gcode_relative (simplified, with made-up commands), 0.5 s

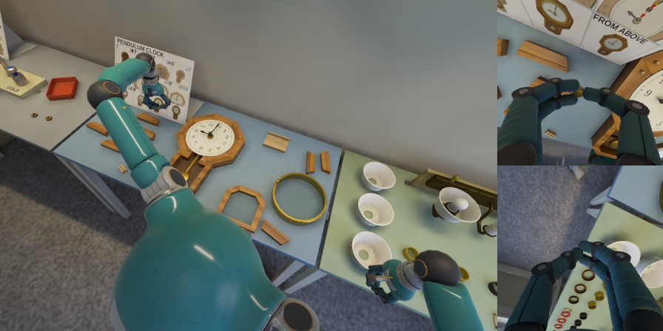R 348 -349 200, 0 0 -100, 66 76 0, 0, tips 0 -4 145, 12 6 146, -12 4 147. L 309 734 118, 0 1 -100, 68 -73 -1, 5, tips 0 12 129, 12 -9 130, -12 -11 131. Base. Camera -12 -136 907, 43 37 -82, 72 -69 7

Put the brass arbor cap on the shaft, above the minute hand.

T2 G91 G1 X29.0 Y-61.1 Z-8.5 A0.0 B0.0 C0.0 S2.1
